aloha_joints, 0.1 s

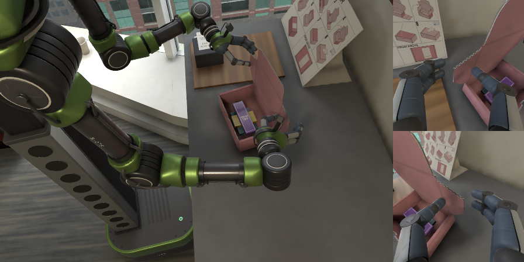R joints 17 7 87 72 -101 17, 599 -157 975, 69 59 -41, 65 -76 0, 49, tips 0 -34 145, 12 32 147, -12 32 147. L joints 15 -1 97 72 -92 20, 577 150 976, 77 -49 -40, -54 -84 0, 49, tips 0 33 145, 12 -32 147, -12 -33 146. Torso joints 708. Base. Camera 305 -640 1789, 2 55 -84, 97 -21 -11
[0.267, -0.023, 1.686, 1.256, -1.603, 0.358, 0.39, 0.000, 0.033, 0.145, 0.012, -0.032, 0.147, -0.012, -0.033, 0.146, 0.293, 0.116, 1.525, 1.260, -1.755, 0.292, 0.39, 0.000, -0.034, 0.145, 0.012, 0.032, 0.147, -0.012, 0.032, 0.147, 0.708, 0.000, 0.000, 0.000]

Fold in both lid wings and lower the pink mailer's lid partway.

[0.216, -0.030, 1.692, 1.252, -1.555, 0.374, 0.39, 0.000, 0.033, 0.145, 0.012, -0.032, 0.146, -0.012, -0.033, 0.146, 0.247, 0.103, 1.542, 1.259, -1.714, 0.310, 0.39, 0.000, -0.034, 0.146, 0.012, 0.033, 0.147, -0.012, 0.033, 0.147, 0.708, 0.000, 0.000, 0.000]
